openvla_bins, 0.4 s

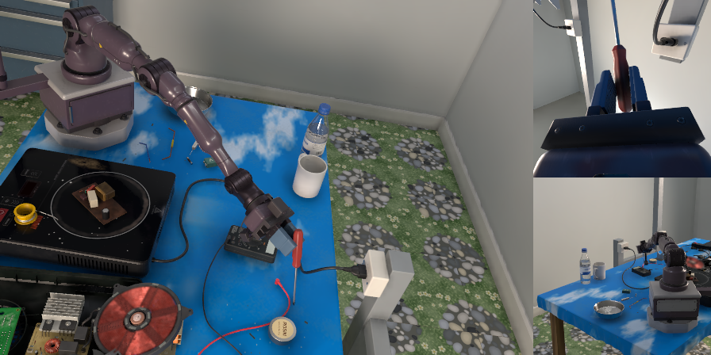R 54 142 1059, 64 73 -26, 58 -23 78, 21. Camera 1644, 17 -74 -65

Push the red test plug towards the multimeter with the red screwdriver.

114 126 132 137 124 138 1
